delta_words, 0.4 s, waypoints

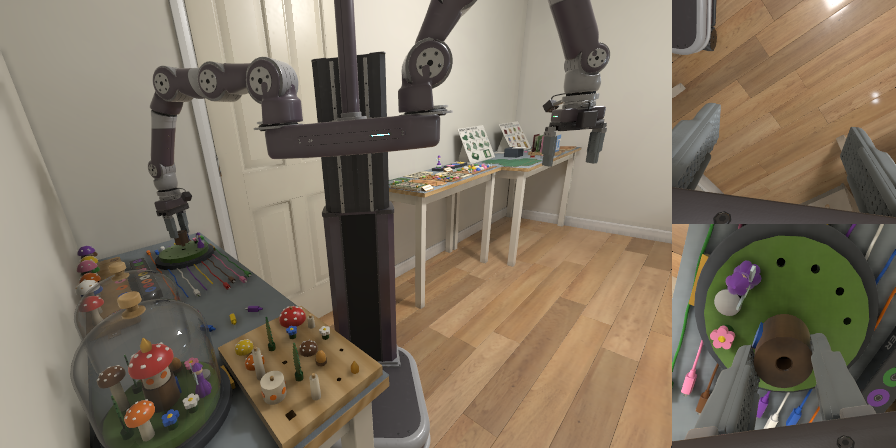R -579 323 991, 1 100 -1, -27 -1 -96, 41. L 580 141 771, 0 100 0, 100 0 -8, 94. Base. Camera 1199, -3 32 95, 100 8 0

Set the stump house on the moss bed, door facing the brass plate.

R down 4 near 1 ccw 1 tipleft 1 close 7 L right 0 B500500501
